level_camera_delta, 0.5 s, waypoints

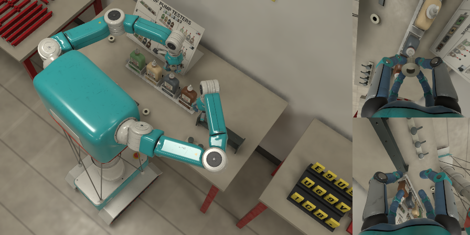R 191 1515 738, 0 100 1, -97 0 25, 50, tips 0 -32 123, 32 0 123, 0 32 123, -32 0 123. L 54 1558 996, -1 100 0, -56 -1 83, 30, tips 0 20 122, 22 0 123, 0 -23 122, -22 0 122. Base. Camera 1796, 4 91 42, 100 -4 0

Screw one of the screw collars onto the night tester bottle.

R500500500500500500501t500500500i500500500m500500500r499500500 L498521499500500500485t500487494i480500490m501519491r520500491
